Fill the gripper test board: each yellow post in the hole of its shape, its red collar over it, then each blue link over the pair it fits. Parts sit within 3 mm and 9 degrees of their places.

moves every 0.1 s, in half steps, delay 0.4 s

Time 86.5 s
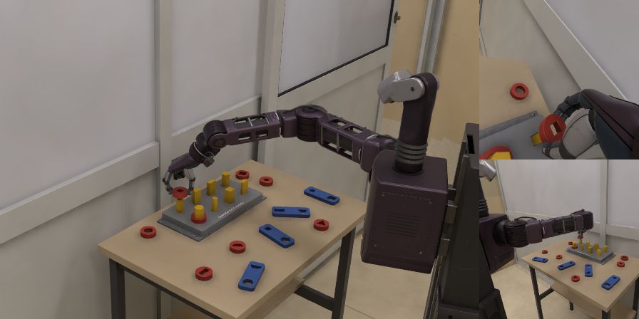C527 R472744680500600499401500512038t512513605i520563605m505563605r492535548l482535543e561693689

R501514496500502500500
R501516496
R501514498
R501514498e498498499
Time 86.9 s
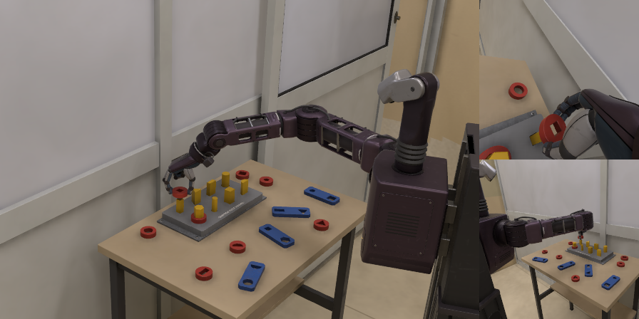C527 R472744680500600499401500512038t512513604i520564605m506564605r492536547l482535542e561693689

R501516498e498502499
R501520498e501506498
R503528497
R503532497
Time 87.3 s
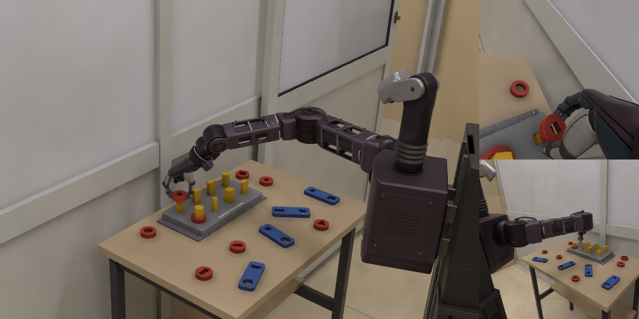C527 R472747680500600499401500513038t512513604i520564605m506564605r492536547l482535542e561694689

R503538497t502515498m499492498
R500532497
R501526498
R500514497
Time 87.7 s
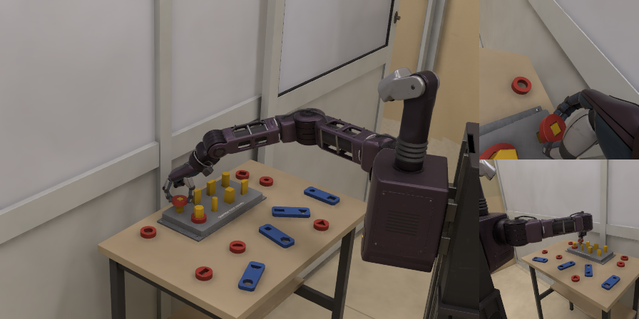C527 R472752680500600499401500513038t512513604i520564605m506564605r492536547l482535542e561695689

R503506497
hold
hold
hold
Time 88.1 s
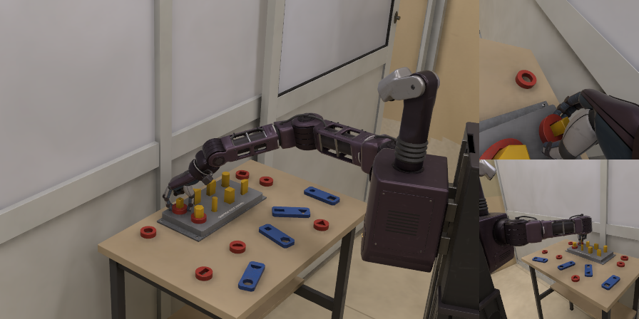C527 R472758680500600499401500513038t512513605i520563605m505563605r492536547l482535542e560698688

R501500498t501508499i500496499m500497499
R501498498t500501500i500499500m500499500
Rt500498500i500502500m500502500
Rt500496500i500504500m500504500
R501496498t500494500i500508500m500508500r500500501l500500501
R501490498r500499504l500499502
R500468497t500498500i500504500r500499503l501498505
R498446493t500499500i500503500m500503500r500498505l500499503
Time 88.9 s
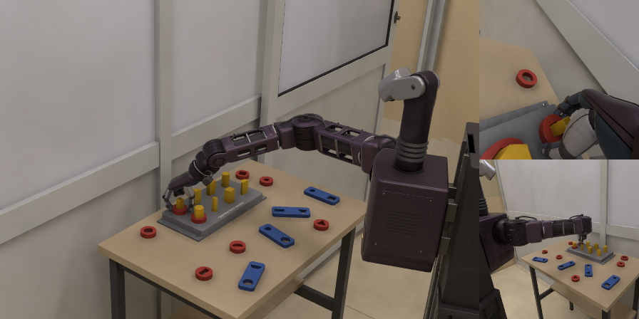C527 R472758680500600499401500513041t512511605i520564605m505564605r492536547l482535542e560699688

R486422480500502500500i500502500r500500503l500500502
R471420464500504500500r500500503l500500501
R449460439500504500500r500500502l500500501e446478455
R434514423501506498500l500500501
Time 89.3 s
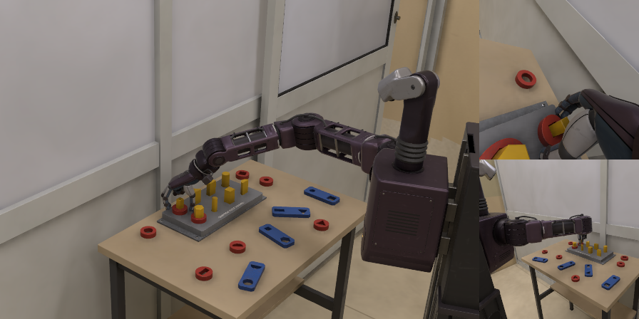C527 R472756680500600499401500513054t512506605i520572605m505572605r492535550l482534545e560698688

R428552418501506498500r500500501l500500501
R433560425502506501500r500500501l500500501
R449556439502506501500l501500502
R466544457
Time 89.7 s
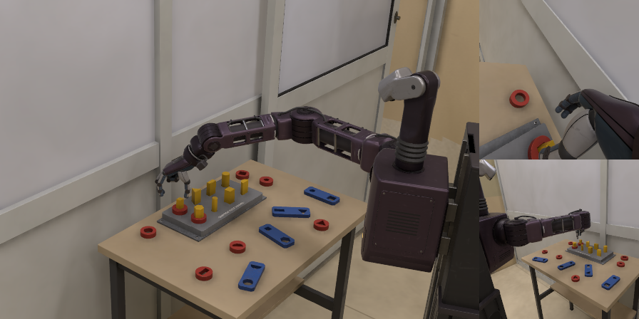C527 R467744674500600499401500515056t512505605i520574605m505573605r492534554l482533547e556692685

R481526476
hold
hold
hold
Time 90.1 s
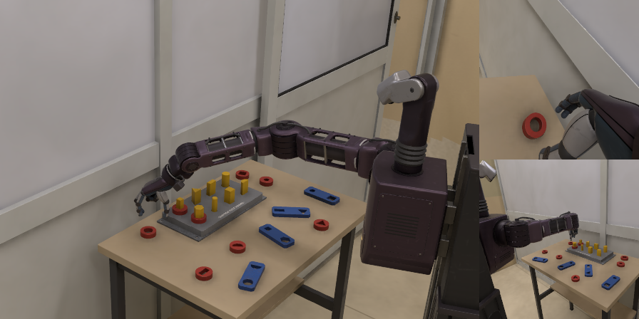C527 R455754661501600500402501519056t512505605i520574605m505573605r492534555l482533549e543698669

R504512498
R504522498i500499500m501500500
R504532498t500505500i500497500m500497500
R503528497502500501500t500504500i500495500m500495500
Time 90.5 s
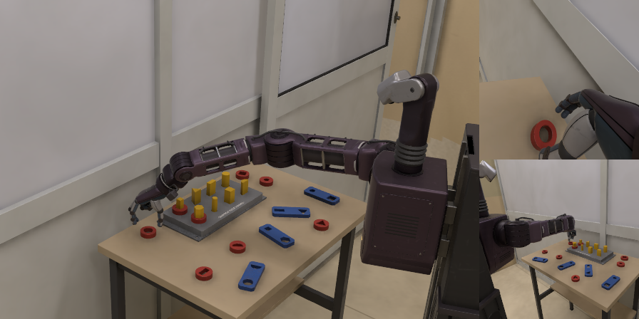C527 R452758658500600500402500520056t512505605i520574605m505573605r492534555l482533550e540701664

R503522497t500504500i500495500m500495500
R503514497t500504500i500495500m500495500
R501506498t500504500i500495500m500495500
Rt500504500i500495500m500495500
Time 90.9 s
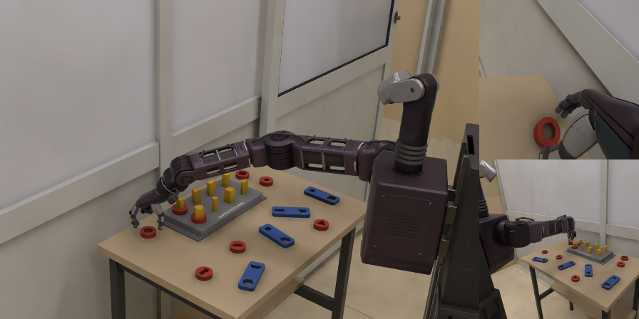C527 R453761658500600500402500520054t512506605i520573605m505573605r492534555l482533550e541703664

Rt500504500i500495500m500495500
Rt500501500i500499500m500499500
Rt501507499i500498500m500498499
R504484501t501513498i499496499m500495498r500500497l500500498
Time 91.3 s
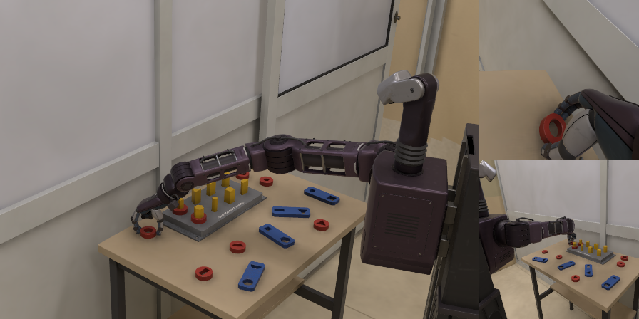C527 R453765658500600500402500520042t513511605i520566605m505566605r492534555l482533550e541705663

R508458507t501516498i499493499m500493498
R520430523500502500500e520452544
R540410546t501515498i499491499m500491498r500500498l500500498
R558408567500504500500r500500498
R571414586r500500498l501500498
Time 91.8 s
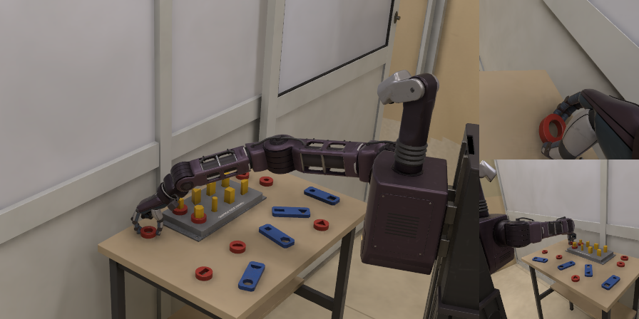C527 R453764658500600500402500520039t513513604i520565605m505564605r492534555l482533549e541704664

R580436597498504499500
R588464606498504499500t500516497r500500498l500501498
R592488610500506497500e593490576
R594498614e595494568
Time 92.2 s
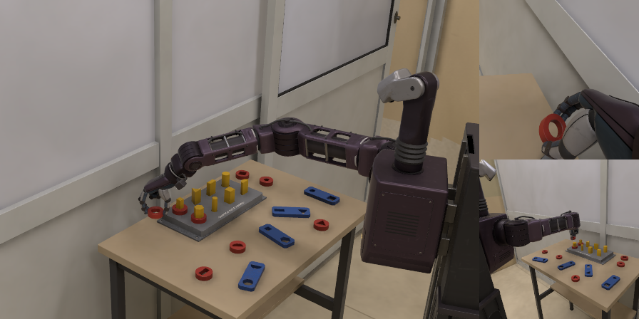C527 R459750665499600501402499521038t513513605i520564605m505563605r492534551l482533547e547695675

R592498613498504499500m500492498r499501498l500501498e596498558
R592500613500504500500e595502549
R591500612500506500500e592504541
R589502608501506498500e583502533
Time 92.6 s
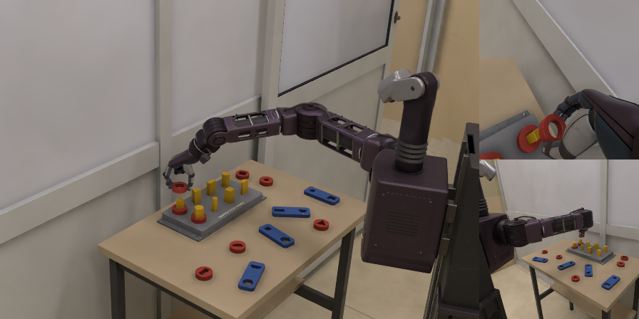C527 R474742685499600500403499524038t512513605i520564605m505563605r492534549l482534544e563691691

R578506593t501516497r500501499e565504523
R560512571
R540514546498502499500
R520508523
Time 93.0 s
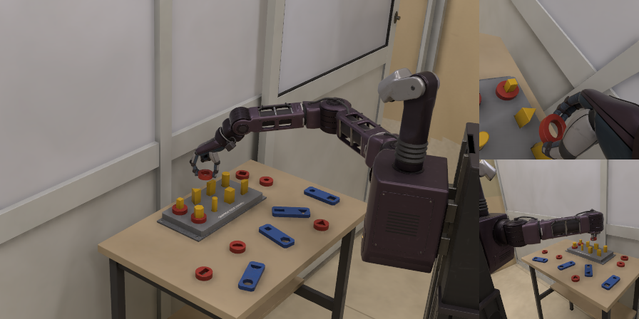C527 R491742706499600500404499527038t512513605i520564605m505563605r491535547l482535543e581690700

R506502505500502500500
hold
hold
R500506497497500500500
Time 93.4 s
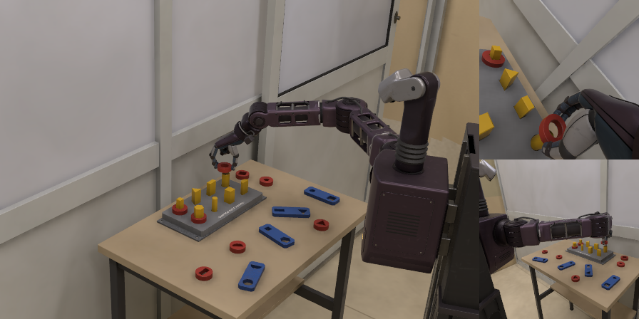C527 R503744721500600500404500528038t512513605i520564605m505563605r491536547l482535543e591691703

R500514497494500500500
R498518499
R498516499
R500514497
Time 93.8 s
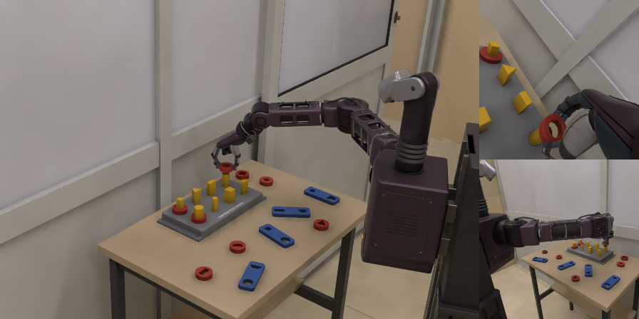C527 R504744722500600500404500529038t512513605i520564605m505563605r491536547l482535543e592692703

R503514497
R503520497
R500528497
R500534497
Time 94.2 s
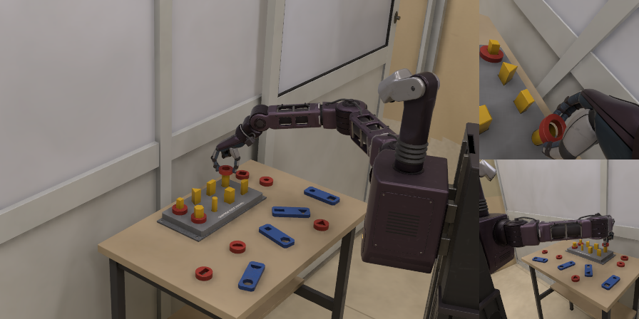C527 R504747722500600497404501529038t512513605i520564605m505563605r491536547l482535543e591693703

R500538497
R501532498
R501526498
R501514498
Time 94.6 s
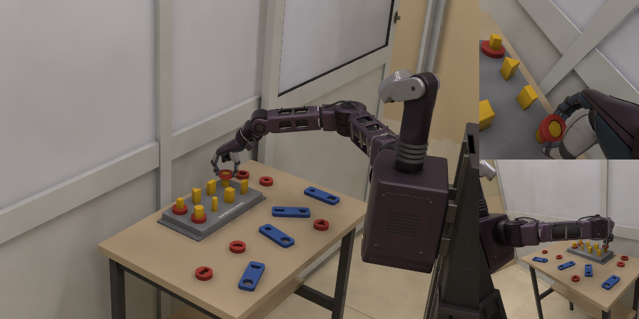C527 R504751722500600497404501529038t512513605i520564605m505563605r491536547l482535543e591694703

hold
hold
Rt501512498i500494499m500494499
R500498497t500504500i500498500m500498500
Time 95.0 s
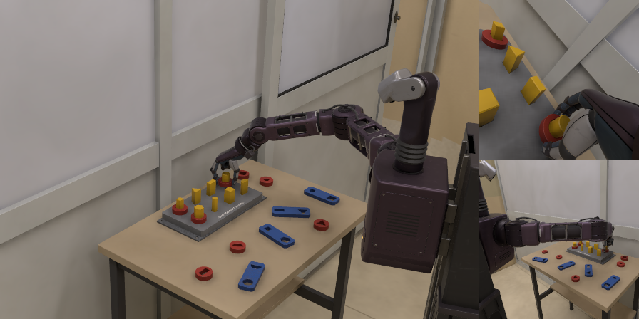C527 R504758722500600497404501529038t512513605i520564605m505563605r491536547l482535543e589697703

Rt500499500i500501500m500501500
Rt500497500i500503500m500503500
R501496498t500496500i500505500m500505500
R501490498t500494500i500507500m500508500r500500503l500499503
R504466501t500497500m500506500r500499503
R509446511500504500500t500497500i500505500m500505500r500498506l500498505
R526452547503514500500r500500503l500499502
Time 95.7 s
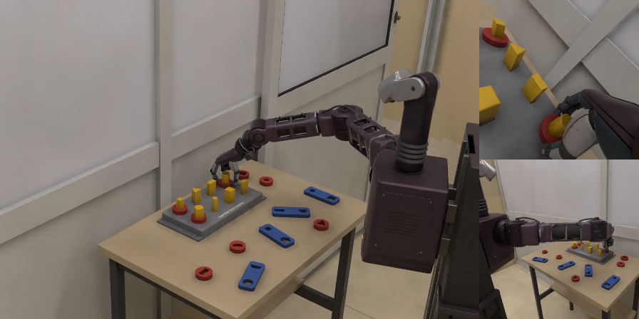C527 R504758722500600497404501529042t512510605i520565606m505565605r491536547l482535543e589697703

R542478585503526500500r500500503l500500501
R554510611504532498500l501500501e513500503
R555530613503532500500r500500502e502504501
R544536592504528498500e495510496
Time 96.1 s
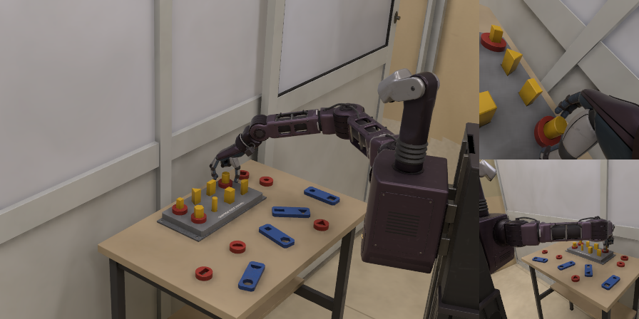C527 R504753723500600497405500530054t512506605i520572606m505572605r492534550l482534546e591695703

R533532566503520500500r500500501l500500501
R518520534503512500500r500500501l500500501
Rl500500502
Rr500499501
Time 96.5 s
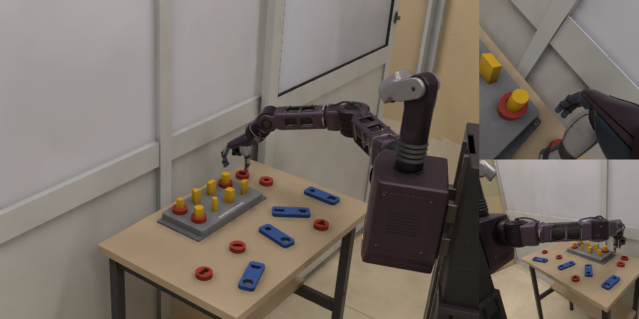C527 R513753741500600499411500546056t512505605i520574606m505574605r492534554l482533548e593695704

hold
hold
R501510496
R501522493500498500500i500501500
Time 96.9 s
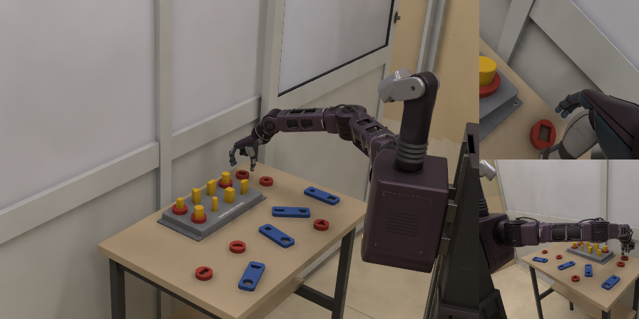C527 R517758750500600500416500555057t512505605i520574606m505574605r492535555l482533549e592697703

R501532493t501505500i500499500m500497500l500500499
R501530496t501504500i500496500m500495500l501500500
R500522497t500504500m500495500
R500512497t500504500i500496500m500495500
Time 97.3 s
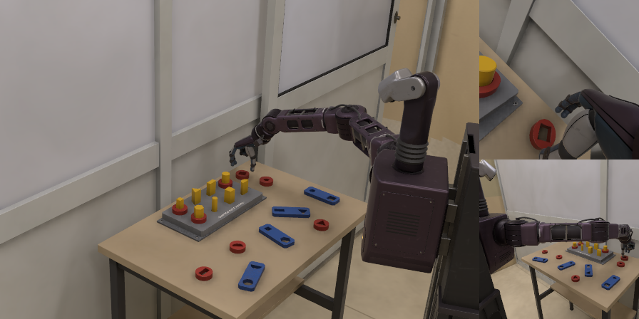C527 R517758750500600500416500555057t512505605i520574606m505574605r492534556l482533550e592697703

Rt500504500i500496500m500495500
Rt500504500i500496500m500495500
Rt500504500i500495500m500495500
Rt500499500i500495500m500499500
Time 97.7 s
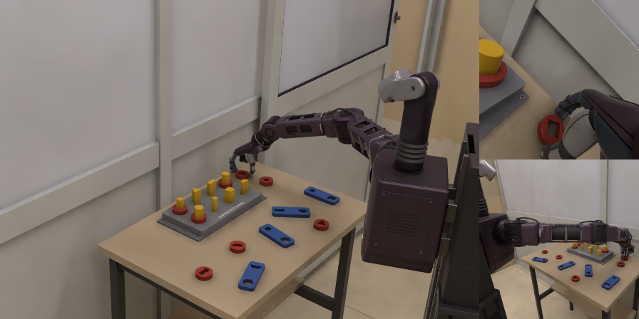C527 R518764749500600500416500554049t513508605i520571606m505569605r492534556l483533550e591699703

Ri500494500
R501486493500502500500t500503499i500499499m500498499
R501460487t501511499i499498499m500495499r500500499l500500499
R495434466498506499500t501514498i499497499m500494498r500500497l500500498
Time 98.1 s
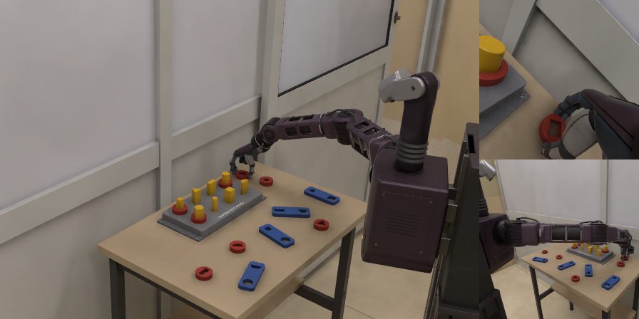C527 R517764749500600500416500554041t513512605i520566606m505565606r492534556l483533550e591700703

R489418437498514499500i499495500
R483412408500522500500i499494499m500493498l500500498
R482414393502526501500t500513498i499493499m500492498r500500498l500500498
R478430380500528500500t500515498i499492499r500500498
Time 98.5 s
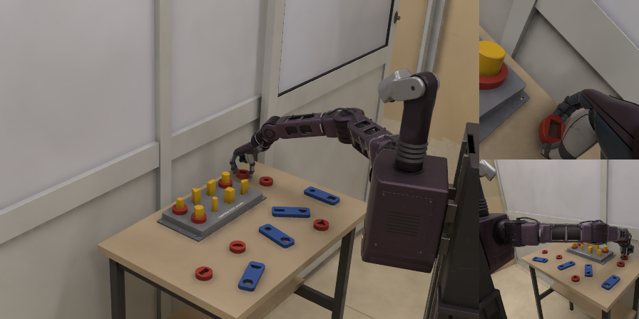C527 R517762749500600500416500554040t513511604i520564605m505564605r492534555l483533550e592698703

R476460370498528499500m500492498r500500498l501500498
R474486363500530497500r500500498
R476500364500530497500r500500498l500501498
R478508382500526500500
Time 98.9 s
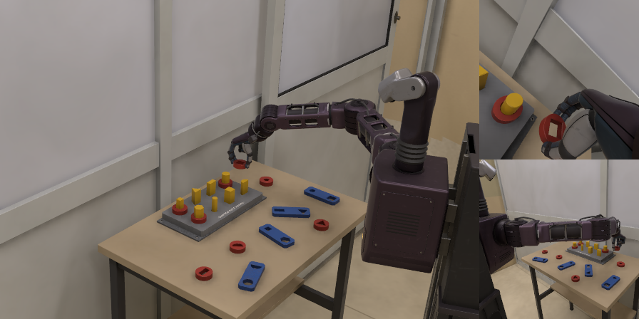C527 R515747734500600500423500564038t513513604i520564605m505563605r492533552l482533547e598692704

R484514406498520499500
R489516437498514499500r500501498l500501499
R495508466
hold
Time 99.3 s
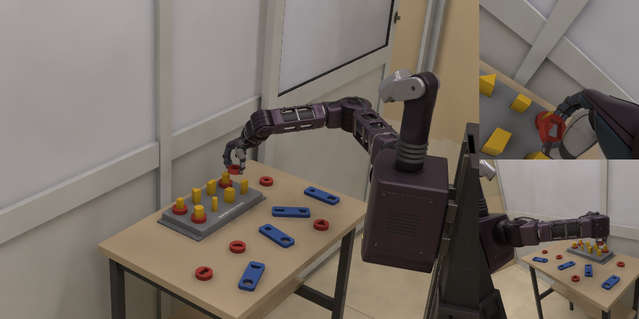C527 R510742711500600500437500577038t512513604i520564605m505563605r492533550l482533545e592691703

R503500497
Rr500501499l500500499
hold
hold
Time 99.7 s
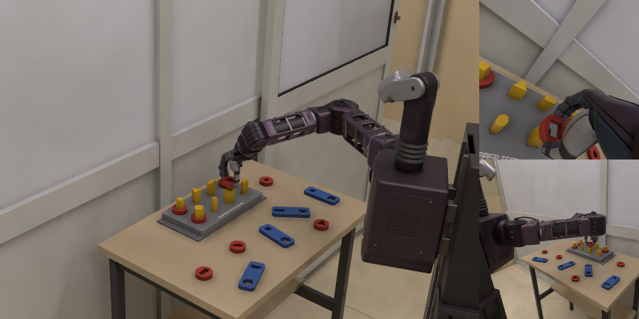C527 R507744698501600500445500583038t512513604i520563605m505563605r492534548l482535544e584692701

R500508497
R498516499501500498500e496498499
R498520499e496498499
R500516500e497490500
R501514498e496494499
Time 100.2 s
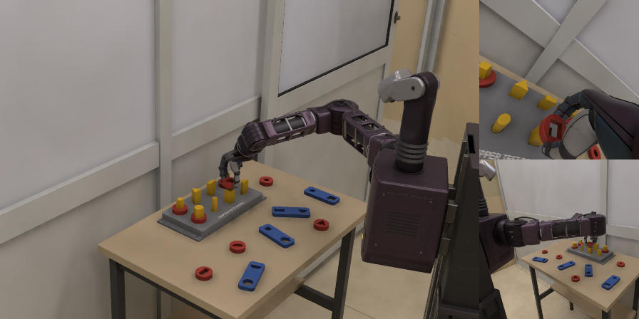C527 R507744697501600500445501583038t512513604i520563605m505563605r492535547l482535543e584692701

R500514497e496494499
R501520496e493496499
R500528497
R501534498
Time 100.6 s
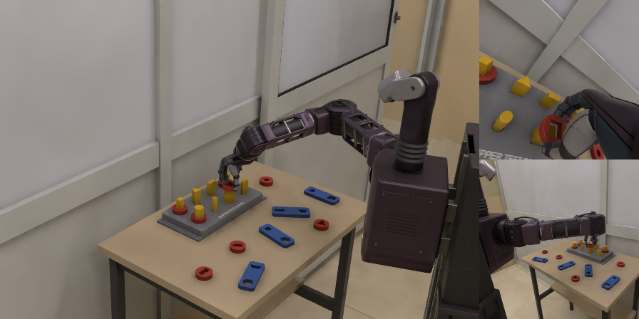C527 R507747698502600500445501583038t512513604i520563605m505563605r492535547l482535543e583692701

R501538498
R501532498
R501526498
R501514498
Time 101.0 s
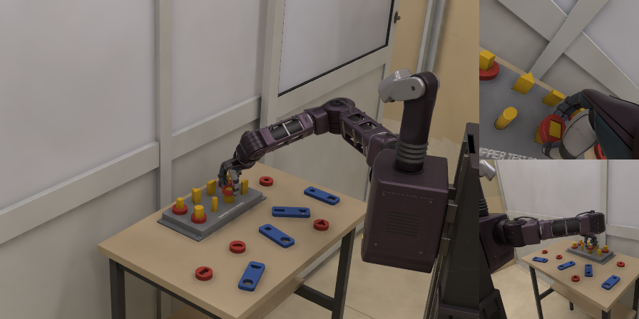C527 R507751697502600500445501583038t512513604i520563605m505563605r492535547l482535543e582691701

hold
hold
Rt501512498i500495499m500494499r500501500
R500500497t500504500i500498500m500498500
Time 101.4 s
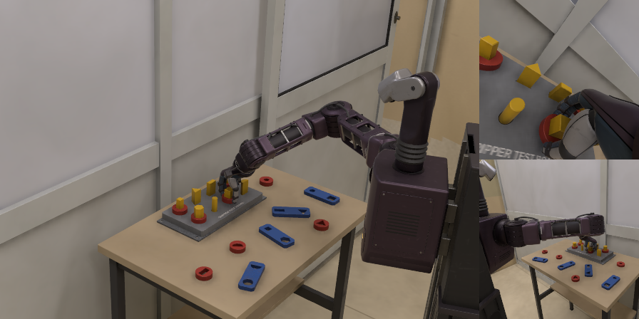C527 R507758698502600500445501583038t512513604i520563605m505563605r492535547l482535543e581693700

Rt500499500i500501500m500501500r500499500
R500498497t500497500i500503500m500503500r500499500
R501496498t500495500i500505500m500505500
R501490498t500494500i500507500m500508500r500500502l500499503
R501464498t500497500m500505500r500499505
R504438501t500498500i500505500m500505500r500499504l501499505
R517418520l500499503
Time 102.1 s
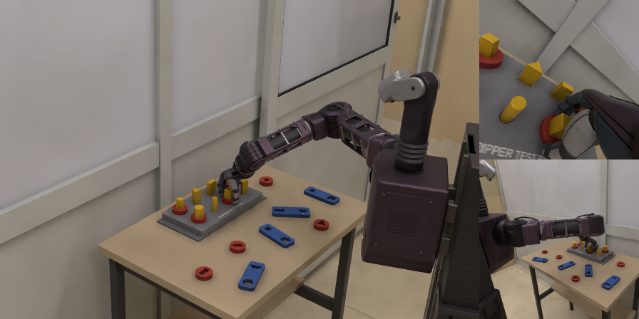C527 R507758697502600500445501583043t512510604i520566605m505565605r492535547l482535543e581694700

R535420544502498501500r499501503
R560446577500496500500r500500504l500500501
R577478603500492500500l501500501
R587516613500492500500r500500502l501500501
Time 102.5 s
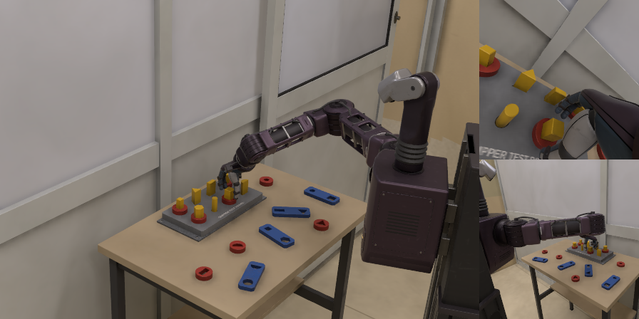C527 R508751698501600500445501583054t512506605i520573606m505573605r492534551l482533547e582692701

R585540612500492503500l500500501
R580556605502494501500l500500501
R574558597500494500500l500500501
R560554580500496500500
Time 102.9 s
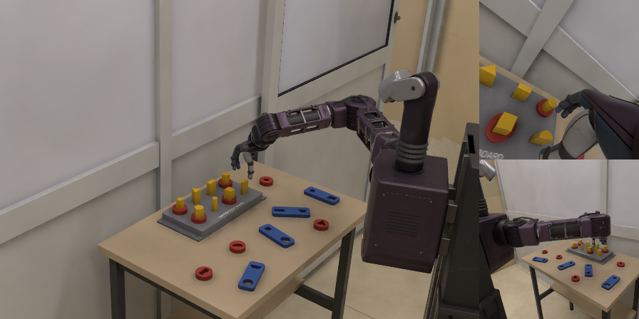C527 R519743713501600500442501581056t512505605i520574606m505574605r492534555l482533548e597690704

R543544557
R525528530502498501500
R508512509
hold
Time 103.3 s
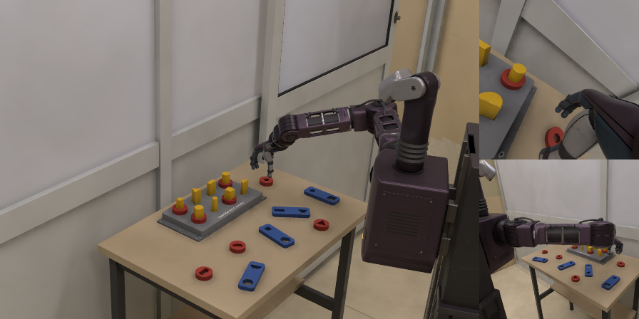C527 R534753733501600500438500579056t512505605i520574606m505574605r492534556l482533550e613692705

hold
hold
hold
hold
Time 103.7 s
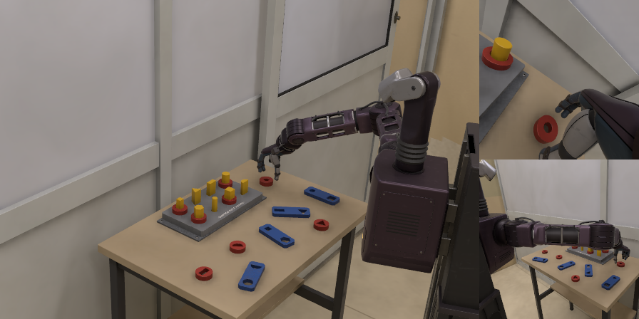C527 R538758739500600500437500578056t512505605i520574606m505574605r492534556l482533550e616693705

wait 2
R495510503
R489522509t500501500
R491532508498500499500t501506500i500498500m500497500r500500499
R495532503t500504500i500496500m500495500r500499500
R500524497t500505500i500496500
R500514497t500504500i500496500m500495500
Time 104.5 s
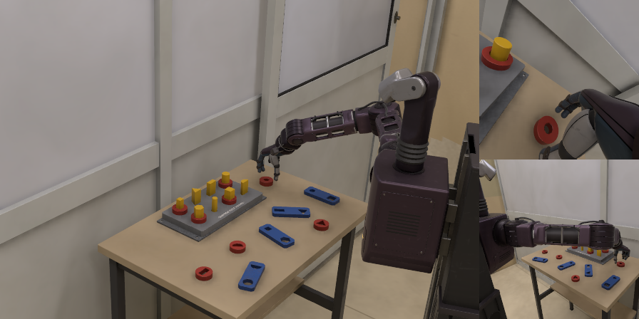C527 R537759739500600500437500578056t512505605i520574606m505574605r492534556l482533550e615693705

Rt500504500i500495500m500495500
Rt500504500i500495500m500495500r500501500
Rt500504500i500495500m500495500
Rt500499500i500495500m501500500
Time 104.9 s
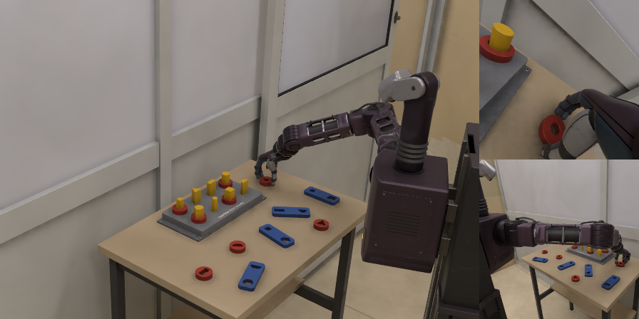C527 R536764740500600499437501578047t513510605i520570606m505569605r492533556l482533550e612694705

Rt500502500i500499500m500499500
R498484496t500509499i499497499m500496499r500500499l500500499
R494460489500496500500t501516498i499495499m500493498r500500497l500500498
R481434470500486500500t501516497i499493499m500492498l501500498
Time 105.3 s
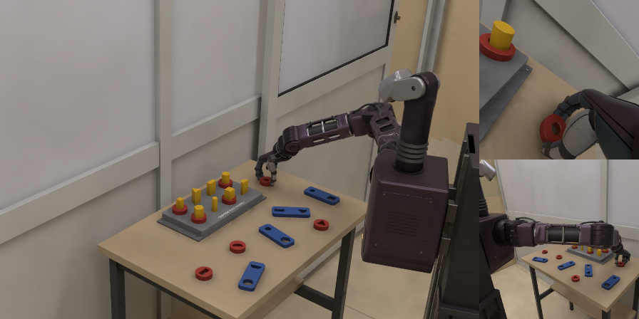C527 R536764740500600499437501578040t513512605i520565606m505565606r492534556l482533550e611695705

R464418441500474500500t501516497i499492499m500491498l501501498
R445412417500462500500r500500498l501501498
R436416404500456500500r500500498
R428434394498450499500i499492499r500500498l500500498
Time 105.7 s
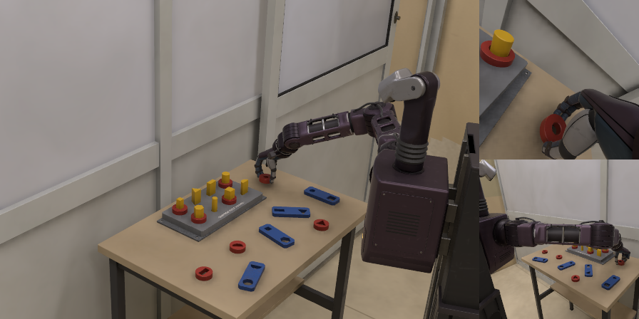C527 R536760739500600500436501577039t513513605i520564605m505565605r492534554l482533548e612694705

R422462386498446499500
R419484381498444499500r500500498l500500498e435494499
R417498379498442499500e426494496
R417500379500442500500e419496492
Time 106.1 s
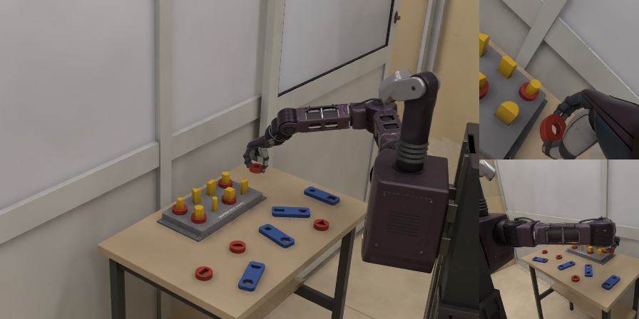C527 R526745724500600500420500560038t513514604i520564605m505564605r492534551l483534546e612692705

R422504383500444500500r500501498l500501499e416500487
R431506397499452502500e425502485
R447512418497462500500e437502484
R467514447499476502500
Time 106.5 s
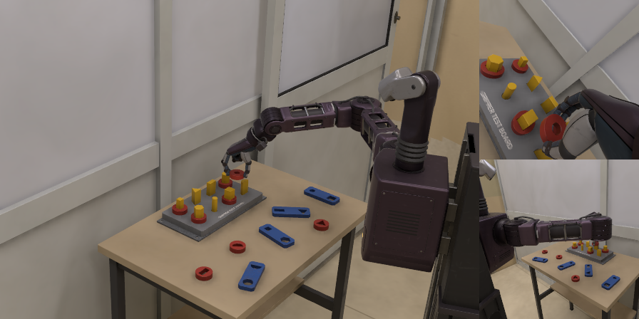C527 R510741702501600500404501527038t513514604i520564605m505564605r492534549l482534544e601691705

R484508473500488500500r499501499l500500499
hold
hold
hold
